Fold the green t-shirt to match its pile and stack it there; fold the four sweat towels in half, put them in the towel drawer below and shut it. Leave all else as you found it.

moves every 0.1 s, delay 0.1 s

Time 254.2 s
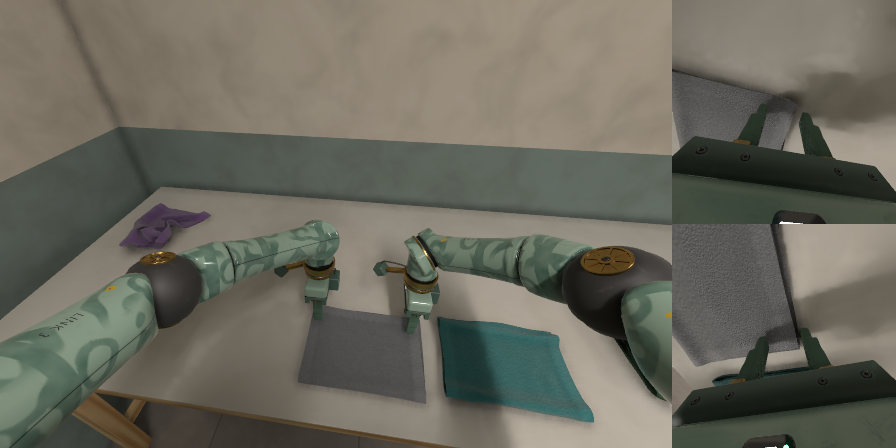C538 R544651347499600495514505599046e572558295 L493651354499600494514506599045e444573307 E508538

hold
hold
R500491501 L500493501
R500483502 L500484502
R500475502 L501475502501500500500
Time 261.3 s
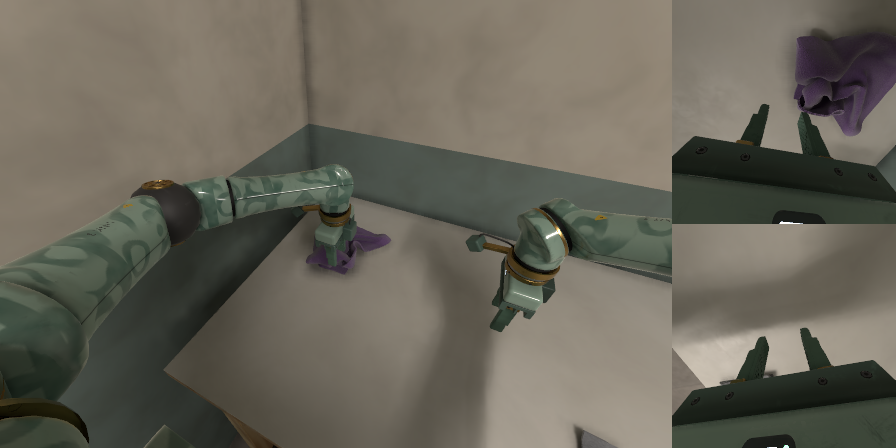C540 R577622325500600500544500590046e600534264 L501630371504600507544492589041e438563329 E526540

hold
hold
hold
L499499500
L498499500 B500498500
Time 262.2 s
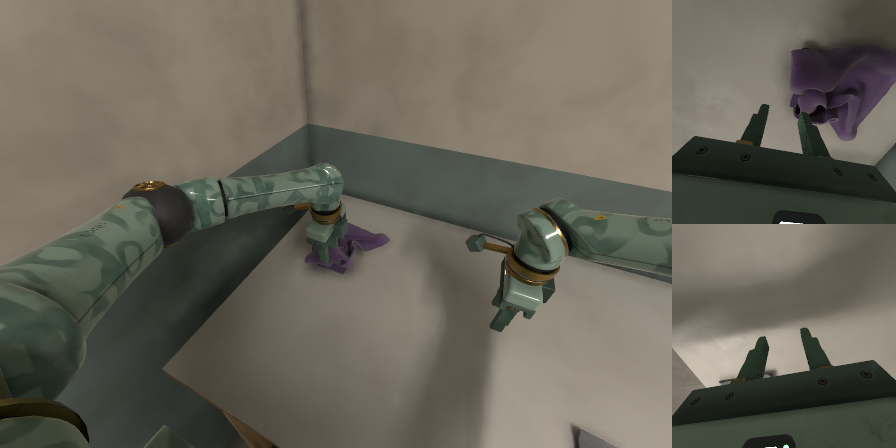C540 R577622325500600500544500590046e600534264 L498630373504600508544491589041e436563328 E526540

L489499503 B501489499
L488499504 B501488499
L487499505 B501487500
L486499505 B501485500
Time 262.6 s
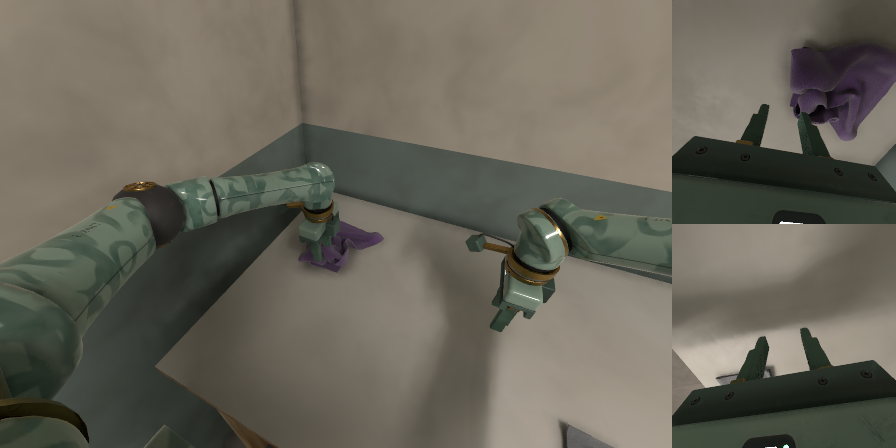C540 R577622325500600500544500590046e600534264 L493631375504600508544491589041e433563328 E526540

L485500504 B501485499
L485499504 B501484499
L485499505 B501484500
L485500506500499500500 B501484500
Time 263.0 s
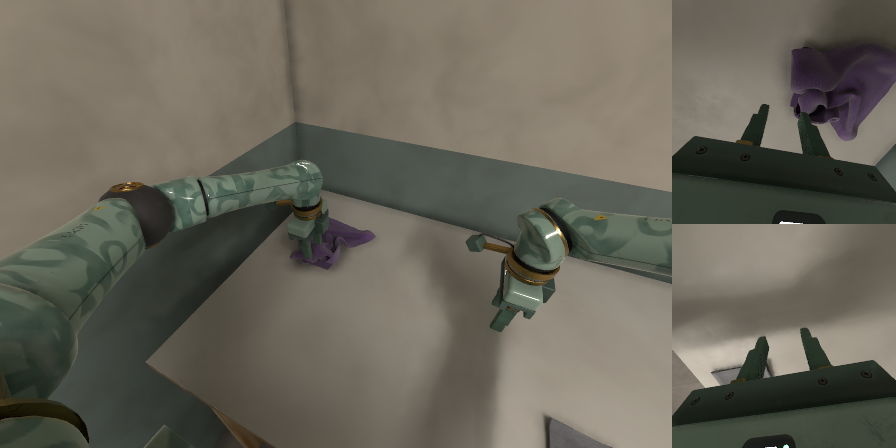C540 R577622325500600500544500590046e600534264 L486631378504600508544491589041e429563327 E526540

L485500505 B501485500
L485499504 B501486500
L486499504 B501486499
L488500504 B501487499
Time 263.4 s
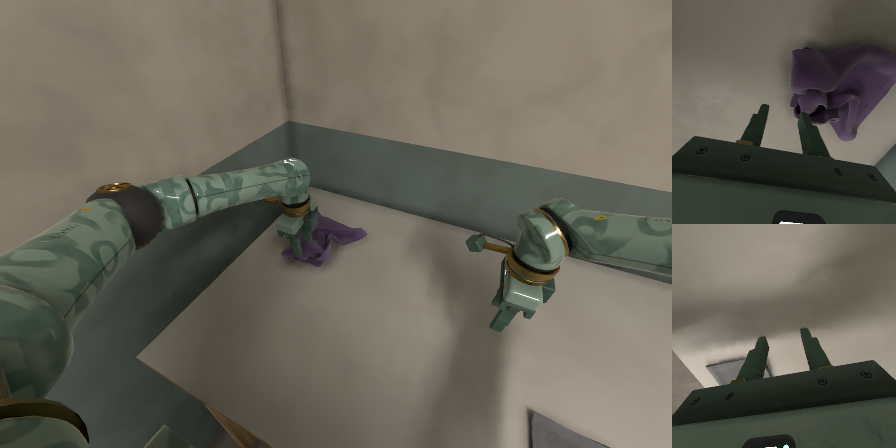C540 R577622325500600500544500590046e600534264 L480631380504600508543491590041e425562327 E526540

L490499503 B501489500
L490499503 B501491500
L491500503 B501492500
L494500502 B500493500
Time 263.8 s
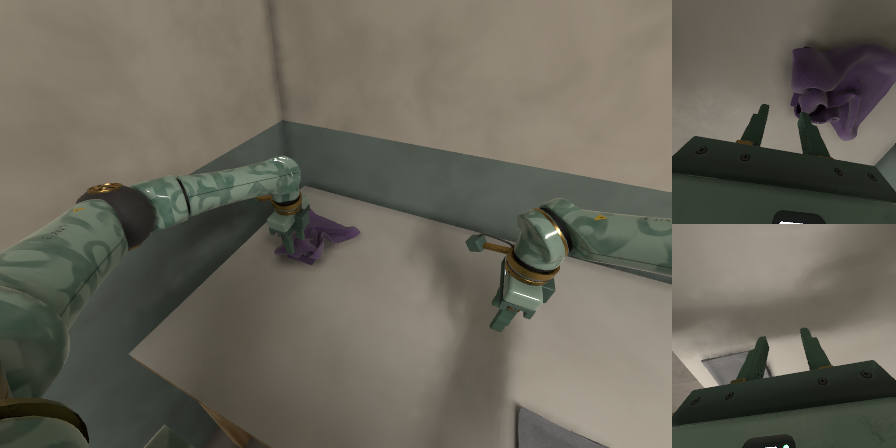C540 R577622325500600500544500590046e600534265 L475631382504600508543492590041e423562326 E526540

L497499501 B500495500
hold
hold
L499500500
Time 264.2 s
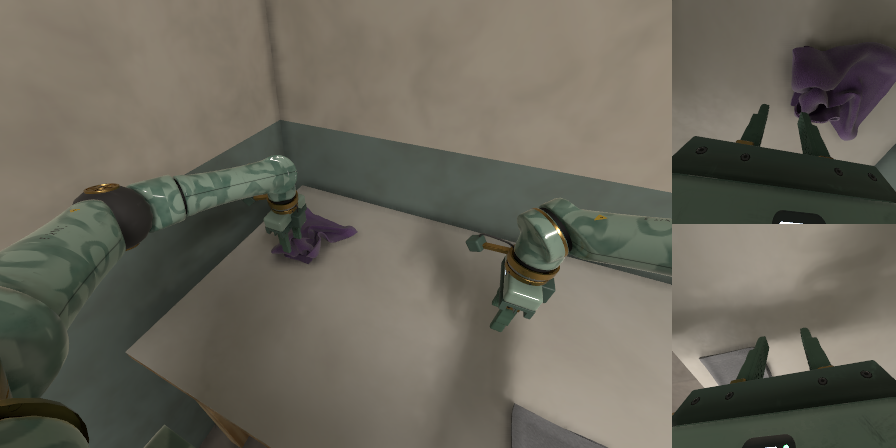C540 R577622325500600500544500590046e599534265 L473630383504600508543492590041e422562326 E526540

hold
L500499499
hold
hold
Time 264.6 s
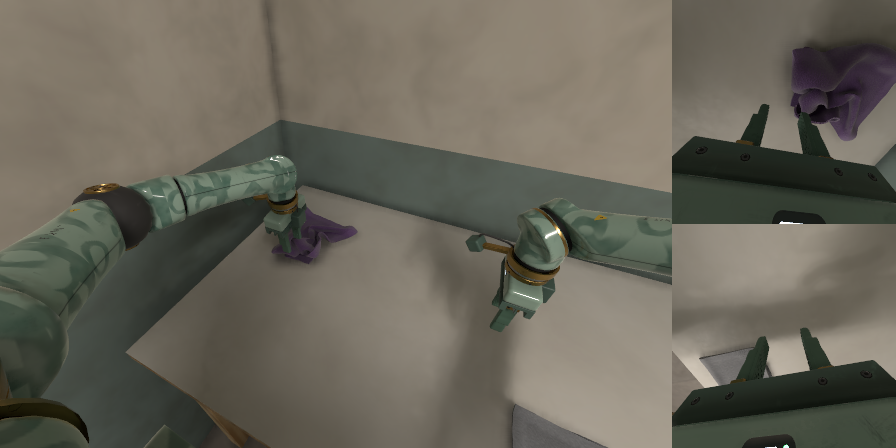C540 R577622325500600500544500590046e600534265 L473631383504600508543492590041e422562326 E526540

hold
R500498499 L500498499
Re502501500 Le497503501
Re504503500 Le496506502
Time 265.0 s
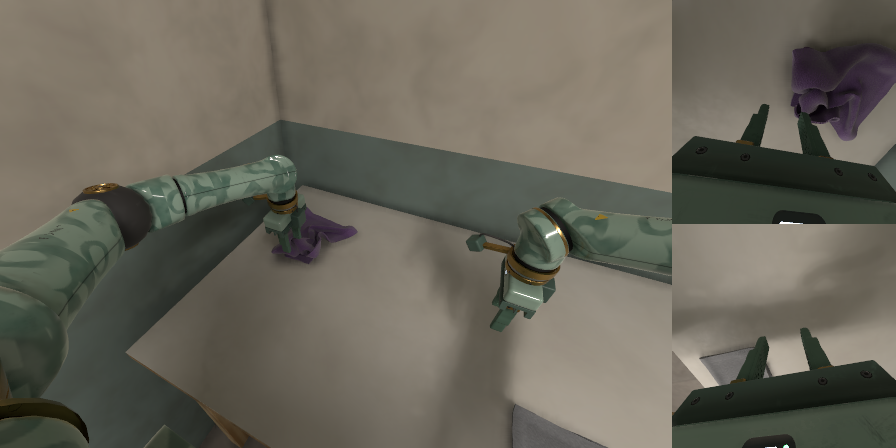C540 R577622325500600500544500590046e600534264 L473630382504600508543492590041e422562326 E526540

Re505505500 Le495509503
Re505504500 Le494509504
Re505505500 Le494510504
Re506506499 Le495511504
